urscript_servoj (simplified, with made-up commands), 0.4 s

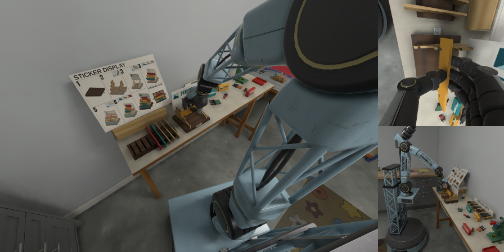R joints -5 -1 -9 129 18 32 -39, 589 5 995, 38 14 -92, 86 33 40, 0, tips 0 1 169, 30 24 179, 0 24 179, -30 24 179. Torso joints 358. Base. Camera 16 182 1508, 65 -18 -74, -27 -96 0
servoj([-0.0798, -0.0156, -0.1550, 2.2471, 0.3124, 0.5540, -0.6761])
rq_move(255)
set_thumb([0.000, 0.001, 0.169])
set_index([0.030, 0.024, 0.179])
set_middle([0.000, 0.024, 0.179])
set_ring([-0.030, 0.024, 0.179])
set_torso([0.358])
set_base([0.000, 0.000, 0.0000])

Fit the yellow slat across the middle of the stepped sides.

servoj([-0.0741, -0.0016, -0.1618, 2.2495, 0.3451, 0.5412, -0.7381])
set_thumb([0.000, 0.004, 0.167])
set_index([0.030, 0.021, 0.178])
set_middle([0.000, 0.020, 0.178])
set_ring([-0.030, 0.021, 0.178])
set_base([0.000, 0.000, 0.0003])
